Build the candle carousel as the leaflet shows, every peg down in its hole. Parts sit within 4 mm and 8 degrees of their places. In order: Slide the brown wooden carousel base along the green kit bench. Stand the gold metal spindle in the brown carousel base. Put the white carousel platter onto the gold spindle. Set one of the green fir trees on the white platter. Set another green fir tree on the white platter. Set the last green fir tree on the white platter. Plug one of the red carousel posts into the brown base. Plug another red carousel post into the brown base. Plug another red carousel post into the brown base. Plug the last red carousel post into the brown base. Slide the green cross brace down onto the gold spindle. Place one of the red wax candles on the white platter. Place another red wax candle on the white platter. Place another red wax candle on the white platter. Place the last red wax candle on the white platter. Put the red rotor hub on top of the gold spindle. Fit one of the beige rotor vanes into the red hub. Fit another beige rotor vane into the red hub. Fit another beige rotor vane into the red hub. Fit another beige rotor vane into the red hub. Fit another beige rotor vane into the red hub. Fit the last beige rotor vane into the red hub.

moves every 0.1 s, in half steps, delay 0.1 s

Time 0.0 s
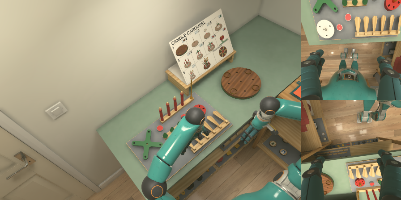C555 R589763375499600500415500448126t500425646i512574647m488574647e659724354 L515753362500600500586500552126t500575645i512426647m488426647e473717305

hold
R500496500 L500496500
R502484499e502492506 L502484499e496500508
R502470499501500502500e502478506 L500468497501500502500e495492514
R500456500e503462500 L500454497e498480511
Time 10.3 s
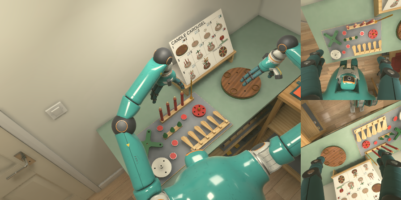C555 R598728428474596510407478470126t500425646i512574647m488574647e647698362 L490718409500600500593500537126t500575645i512426647m488426647e448690356

R525536529499492508500e515542524
R517536530498492507500e512542529
R510540530496490505500e505538534
R500542530496486505500e499534538
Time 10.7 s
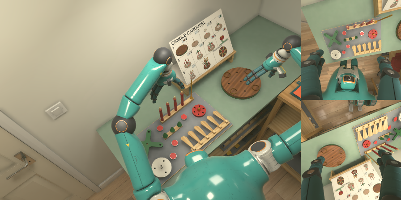C555 R602736435468594507411472464126t500425646i512574647m488574647e650706367 L490718409500600500593500537126t500575645i512426647m488426647e448690356

R493540530497484502500e495530539
R485538529498482501500e489524541
R480538530499482498500e484520542
R475530529499482496500e478512544
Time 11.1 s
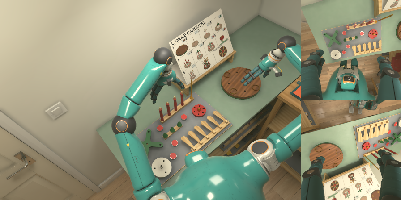C555 R599744441466594500417470454126t500425646i512574647m488574647e647712376 L490718409500600500593500537126t500575645i512426647m488426647e448691356

R473524528499480496500e476506541
R473522523500480493500e472500539
R473518523502480489500e471498537
R473510523503480488500e471488535
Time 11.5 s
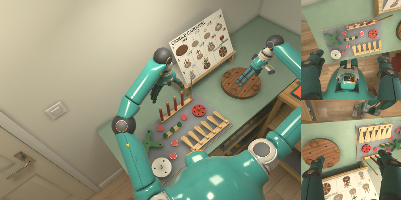C555 R594749447472596495423474442126t500425646i512574647m488574647e642713385 L490718409500600500593500537126t500575645i512426647m488426647e448690356

R476506521503482488500e472484529
R479502519503482488500e469482529
R480500517503484488500e471478522
R483490518505486486500e472476516
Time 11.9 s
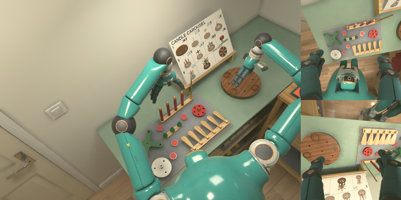C555 R589750451481598494429482431126t500425646i512574647m488574647e635709391 L490718409500600500593500537126t500575645i512426647m488426647e448690356

R488490514505486486500e474476515
R490490513505488486500e476476511
R492488513506490488500e479478509
R496484511506492488500e481476505
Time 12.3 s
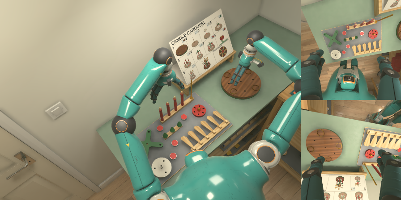C555 R587748454491600497435491425126t500425646i512574647m488574647e629704393 L490718409500600500593500537126t500575645i512426647m488426647e448690356

R497486510504492489500e482480503
R498486507503494490500e485484504
R499492506502496493500e488488504
R501492504504496495500e493490500
